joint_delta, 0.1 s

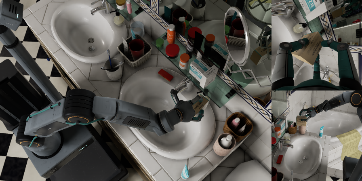R joints -49 40 86 69 40 -57, 422 627 313, -2 82 -57, 84 32 44, 45, tips 0 -34 146, 19 11 143, -30 18 146. Torso joints 586. Camera 696 187 1471, -39 21 -90, 62 78 -9

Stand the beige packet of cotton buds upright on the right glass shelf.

R474563360410511618485t500509498i500500500m508489497
